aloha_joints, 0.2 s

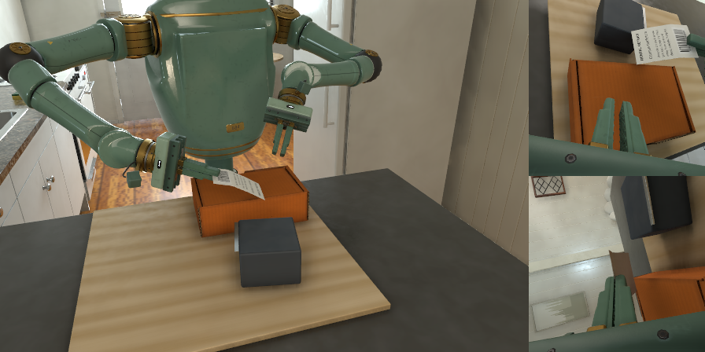R joints 88 68 -118 104 45 23 -76, 515 -236 164, 63 74 -24, -10 -23 -97, 0. L joints 70 28 -83 115 59 -67 -99, 456 -38 155, 46 -56 -69, -57 -78 26, 8. Torso joints 427. Base. Camera 1236 -530 509, -79 45 -42, 51 86 -3
[1.222, 0.493, -1.453, 2.013, 1.022, -1.168, -1.729, 0.08, 1.535, 1.192, -2.067, 1.822, 0.790, 0.401, -1.331, 0.00, 0.427, 0.000, 0.000, 0.000]

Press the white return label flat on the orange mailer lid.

[1.269, 0.508, -1.496, 1.952, 1.068, -0.966, -2.094, 0.08, 1.472, 1.251, -2.050, 1.929, 0.812, 0.425, -1.444, 0.00, 0.427, 0.000, 0.000, 0.000]
